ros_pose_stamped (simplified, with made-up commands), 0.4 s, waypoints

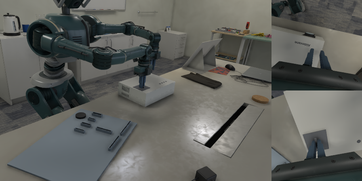R 480 43 102, 0 1 -100, 42 91 1, 7. L 471 302 130, 0 0 -100, 41 91 -1, 22. Base. Camera 766 -1111 578, -25 88 -40, 95 30 7
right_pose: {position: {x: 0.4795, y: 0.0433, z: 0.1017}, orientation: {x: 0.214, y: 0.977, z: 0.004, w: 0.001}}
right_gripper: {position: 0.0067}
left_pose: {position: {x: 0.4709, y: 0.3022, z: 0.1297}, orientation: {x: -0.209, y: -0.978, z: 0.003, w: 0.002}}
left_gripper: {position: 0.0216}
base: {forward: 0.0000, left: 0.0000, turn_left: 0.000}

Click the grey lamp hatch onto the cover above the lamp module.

right_pose: {position: {x: 0.4796, y: 0.0434, z: 0.0947}, orientation: {x: 0.214, y: 0.977, z: 0.000, w: -0.002}}
right_gripper: {position: 0.0039}
left_pose: {position: {x: 0.4724, y: 0.3025, z: 0.1287}, orientation: {x: -0.209, y: -0.978, z: 0.003, w: 0.003}}
